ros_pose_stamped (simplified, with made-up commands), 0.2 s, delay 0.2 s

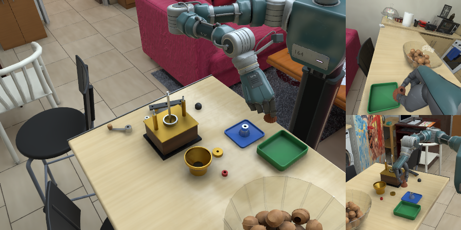R 386 71 179, -30 20 -93, 58 82 -1, 5, tips 16 33 123, 15 62 124, 7 45 63, -10 43 56, -22 41 51. Camera 1013 424 796, -45 -59 -67, -76 65 -7
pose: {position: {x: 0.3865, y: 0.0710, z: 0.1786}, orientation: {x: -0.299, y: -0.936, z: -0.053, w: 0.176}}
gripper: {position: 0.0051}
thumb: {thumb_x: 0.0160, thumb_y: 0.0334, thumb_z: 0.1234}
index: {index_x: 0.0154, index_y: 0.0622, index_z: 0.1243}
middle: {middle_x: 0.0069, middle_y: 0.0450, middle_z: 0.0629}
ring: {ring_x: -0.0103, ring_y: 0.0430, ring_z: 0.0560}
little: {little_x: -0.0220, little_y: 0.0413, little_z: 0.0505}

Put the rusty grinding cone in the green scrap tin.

pose: {position: {x: 0.3556, y: 0.1155, z: 0.1181}, orientation: {x: -0.183, y: -0.966, z: -0.031, w: 0.180}}
gripper: {position: 0.0000}
thumb: {thumb_x: 0.0204, thumb_y: 0.0692, thumb_z: 0.1053}
index: {index_x: 0.0227, index_y: 0.0267, index_z: 0.1057}
middle: {middle_x: 0.0069, middle_y: 0.0443, middle_z: 0.0628}
ring: {ring_x: -0.0106, ring_y: 0.0425, ring_z: 0.0557}
little: {little_x: -0.0214, little_y: 0.0409, little_z: 0.0509}
